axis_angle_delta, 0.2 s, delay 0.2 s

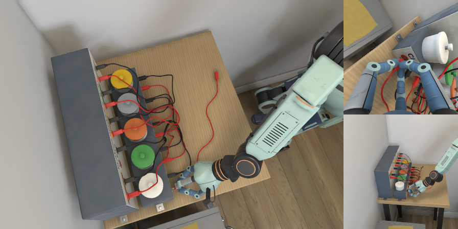R 637 281 48, 75 3 -67, 37 -85 37, 4, tips 0 -13 146, 4 2 142, -11 7 146. Camera 668 385 1026, -6 -33 -94, -97 22 -2

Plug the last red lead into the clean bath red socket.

position: 0.3 0.0 0.0; rotation: 0.06 -0.87 -0.48 0.1; gripper: 0.0; thumb: -0.1 1.7 -0.9; index: -1.2 -0.6 -0.8; middle: 1.9 -1.6 -1.4
